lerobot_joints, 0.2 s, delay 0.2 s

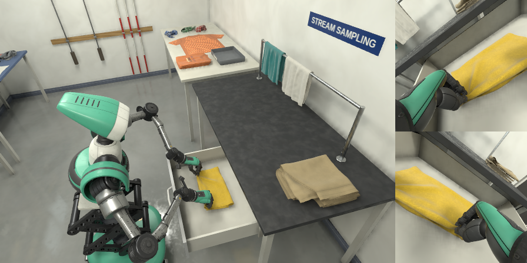R joints 48 56 -63 119 13 -58 72, 524 -155 671, 14 10 -98, 99 1 15, 0, tips 16 37 125, 21 50 126, 4 50 123, -12 47 122, -28 49 109. L joints 91 42 -111 115 16 -61 102, 527 69 671, 15 -11 -98, -99 3 -15, 0, tips 16 -38 125, 22 -50 126, 3 -49 124, -12 -47 122, -28 -49 109. Torso joints 141. Base. Camera 358 -959 1830, 15 77 -62, 97 -24 -7
{"right_j1.pos": 48.2, "right_j2.pos": 56.2, "right_j3.pos": -63.1, "right_j4.pos": 118.8, "right_j5.pos": 13.2, "right_j6.pos": -58.2, "right_j7.pos": 72.0, "right_grip.pos": 0, "right_thumb_x.pos": 16.1, "right_thumb_y.pos": 37.1, "right_thumb_z.pos": 124.6, "right_index_x.pos": 21.1, "right_index_y.pos": 50.0, "right_index_z.pos": 125.6, "right_middle_x.pos": 3.7, "right_middle_y.pos": 49.9, "right_middle_z.pos": 123.5, "right_ring_x.pos": -12.1, "right_ring_y.pos": 47.4, "right_ring_z.pos": 122.1, "right_little_x.pos": -27.5, "right_little_y.pos": 49.3, "right_little_z.pos": 108.9, "left_j1.pos": 91.4, "left_j2.pos": 42.0, "left_j3.pos": -110.7, "left_j4.pos": 114.5, "left_j5.pos": 15.7, "left_j6.pos": -61.5, "left_j7.pos": 102.1, "left_grip.pos": 0, "left_thumb_x.pos": 15.6, "left_thumb_y.pos": -37.7, "left_thumb_z.pos": 124.6, "left_index_x.pos": 21.7, "left_index_y.pos": -50.3, "left_index_z.pos": 125.7, "left_middle_x.pos": 2.8, "left_middle_y.pos": -48.9, "left_middle_z.pos": 124.4, "left_ring_x.pos": -12.2, "left_ring_y.pos": -46.7, "left_ring_z.pos": 122.0, "left_little_x.pos": -28.0, "left_little_y.pos": -49.2, "left_little_z.pos": 109.0, "t1.pos": 141.4, "forward.pos": 0.0, "left.pos": 0.0, "turn_left.pos": 0.0}

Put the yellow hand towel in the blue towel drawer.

{"right_j1.pos": 47.3, "right_j2.pos": 56.4, "right_j3.pos": -63.2, "right_j4.pos": 119.5, "right_j5.pos": 12.4, "right_j6.pos": -58.8, "right_j7.pos": 72.9, "right_grip.pos": 0, "right_thumb_x.pos": 20.8, "right_thumb_y.pos": 78.3, "right_thumb_z.pos": 101.2, "right_index_x.pos": 18.3, "right_index_y.pos": 25.2, "right_index_z.pos": 112.6, "right_middle_x.pos": 4.6, "right_middle_y.pos": 42.6, "right_middle_z.pos": 119.5, "right_ring_x.pos": -12.1, "right_ring_y.pos": 47.4, "right_ring_z.pos": 122.1, "right_little_x.pos": -27.5, "right_little_y.pos": 49.3, "right_little_z.pos": 108.9, "left_j1.pos": 91.0, "left_j2.pos": 42.4, "left_j3.pos": -110.9, "left_j4.pos": 115.1, "left_j5.pos": 15.3, "left_j6.pos": -61.3, "left_j7.pos": 102.0, "left_grip.pos": 0, "left_thumb_x.pos": 20.6, "left_thumb_y.pos": -77.7, "left_thumb_z.pos": 102.6, "left_index_x.pos": 17.9, "left_index_y.pos": -25.0, "left_index_z.pos": 112.6, "left_middle_x.pos": 4.9, "left_middle_y.pos": -39.6, "left_middle_z.pos": 119.0, "left_ring_x.pos": -12.2, "left_ring_y.pos": -46.6, "left_ring_z.pos": 122.0, "left_little_x.pos": -27.5, "left_little_y.pos": -49.4, "left_little_z.pos": 109.0, "t1.pos": 141.3, "forward.pos": 0.0, "left.pos": 0.0, "turn_left.pos": 0.0}
